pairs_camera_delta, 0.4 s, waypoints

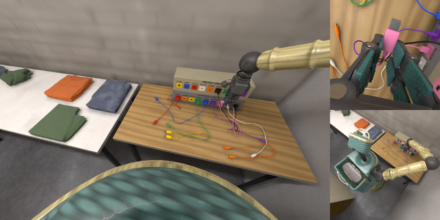R 356 -45 666, 0 65 76, 24 -73 64, 17. Base. Camera 702, 0 -65 -76

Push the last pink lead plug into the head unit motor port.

position x=+66 y=-21 z=+8 rotation rx=+0.1 ry=+31.0 rz=+36.3 grip=-17 | base forward=+0 left=+0 turn_left=+0.0
